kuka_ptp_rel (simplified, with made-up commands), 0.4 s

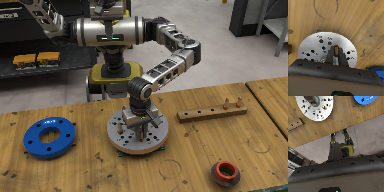R joints 148 11 -96 88 -33 98 -102, 275 13 332, 0 0 -100, 0 -100 0, 0. L joints 100 20 -96 65 -80 92 -115, 549 113 87, 1 0 -100, 34 -94 1, 15. Torso joints 439. Camera 1223 98 841, -76 3 -65, 5 100 -1

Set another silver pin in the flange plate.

R: PTP_REL {A1 0.31, A2 0.15, A3 0.18, A4 0.44, A5 0.18, A6 -0.12, A7 0.33}
L: PTP_REL {A1 1.58, A2 -0.15, A3 0.54, A4 0.03, A5 0.51, A6 1.77, A7 -0.03}
L: GRIP(29.5)
